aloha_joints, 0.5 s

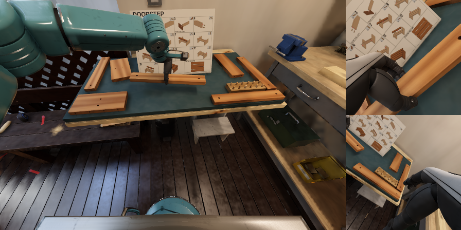R joints 46 123 -1 114 120 -75 20, 369 -408 326, 0 0 -100, 100 0 0, 96, tips 15 -12 123, 21 106 124, 4 106 125. L joints 120 12 -111 78 77 -60 68, 634 23 104, 0 0 -100, -99 10 0, 46, tips 15 -16 124, 21 -76 125, 4 -77 125. Torso joints 236. Base. Head 0 52. Camera 173 0 408, 62 0 -78, 0 -100 0
[2.088, 0.206, -1.931, 1.369, 1.345, -1.051, 1.187, 0.48, 0.015, -0.016, 0.124, 0.021, -0.076, 0.125, 0.004, -0.077, 0.125, 0.797, 2.148, -0.010, 1.986, 2.093, -1.305, 0.353, 1.00, 0.015, -0.012, 0.123, 0.021, 0.106, 0.124, 0.004, 0.106, 0.125, 0.236, 0.000, 0.000, 0.000, -0.002, 0.899]

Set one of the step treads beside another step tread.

[2.084, 0.209, -1.903, 1.359, 1.346, -1.074, 1.168, 0.33, 0.017, -0.045, 0.116, 0.020, -0.058, 0.121, 0.004, -0.065, 0.122, 0.798, 2.141, -0.010, 1.990, 2.085, -1.308, 0.357, 1.00, 0.015, -0.012, 0.123, 0.021, 0.106, 0.124, 0.004, 0.106, 0.125, 0.238, 0.000, 0.000, 0.000, 0.000, 0.897]
